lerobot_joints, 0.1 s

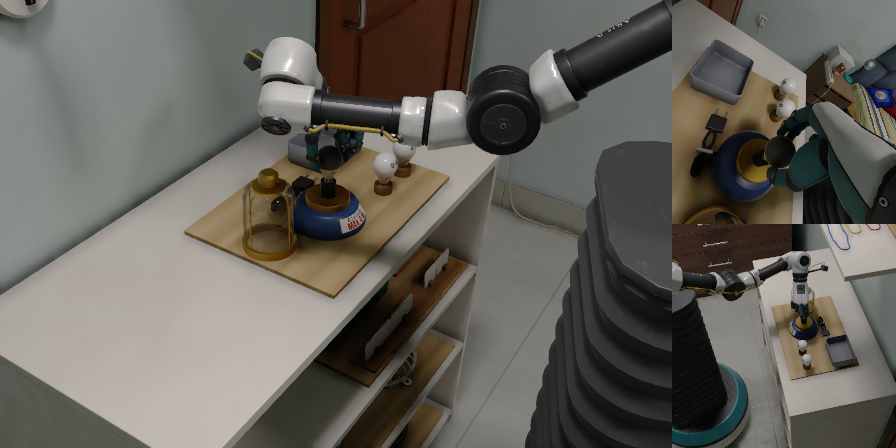R joints 46 -2 45 -33 -111 120, 527 -313 132, 0 0 -100, -57 -82 0, 43, tips 15 17 125, 23 75 126, 6 74 126, -10 40 66, -21 39 60. Torso joints 442. Base. Camera 326 796 803, 13 -80 -58, -98 -19 3
{"j1.pos": 45.7, "j2.pos": -1.8, "j3.pos": 44.7, "j4.pos": -32.9, "j5.pos": -110.9, "j6.pos": 120.0, "grip.pos": 45, "thumb_x.pos": 15.2, "thumb_y.pos": 16.8, "thumb_z.pos": 124.7, "index_x.pos": 23.4, "index_y.pos": 75.4, "index_z.pos": 125.9, "middle_x.pos": 6.3, "middle_y.pos": 74.5, "middle_z.pos": 125.8, "ring_x.pos": -10.0, "ring_y.pos": 39.9, "ring_z.pos": 65.7, "little_x.pos": -21.2, "little_y.pos": 39.0, "little_z.pos": 59.8, "t1.pos": 442.3, "forward.pos": 0.0, "left.pos": 0.0, "turn_left.pos": 0.0}

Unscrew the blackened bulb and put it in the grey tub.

{"j1.pos": 45.6, "j2.pos": -2.0, "j3.pos": 45.1, "j4.pos": -33.2, "j5.pos": -111.0, "j6.pos": 119.4, "grip.pos": 27, "thumb_x.pos": 15.2, "thumb_y.pos": 18.4, "thumb_z.pos": 124.7, "index_x.pos": 23.4, "index_y.pos": 70.1, "index_z.pos": 125.9, "middle_x.pos": 6.3, "middle_y.pos": 71.0, "middle_z.pos": 125.8, "ring_x.pos": -10.1, "ring_y.pos": 40.1, "ring_z.pos": 65.5, "little_x.pos": -21.2, "little_y.pos": 39.7, "little_z.pos": 59.2, "t1.pos": 442.3, "forward.pos": 0.0, "left.pos": 0.0, "turn_left.pos": 0.0}
